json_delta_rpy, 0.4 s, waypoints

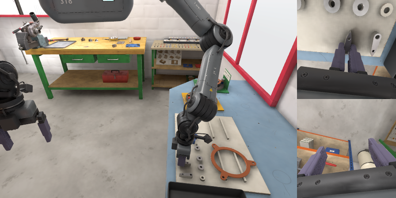R 307 -243 259, 0 0 -100, 0 100 0, 94. L 362 259 31, 0 0 -100, 87 -50 0, 13. Base. Camera 753 -5 613, -82 25 -52, 30 95 -1

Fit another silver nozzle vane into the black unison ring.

{"left": {"position": {"x": -2.3, "y": 2.1, "z": 28.1}, "rotation": {"roll": 0.0, "pitch": -0.1, "yaw": 0.0}, "grip": 0.00}, "base": {"forward": -0.1, "left": 0.0, "turn_left": 0.0}}
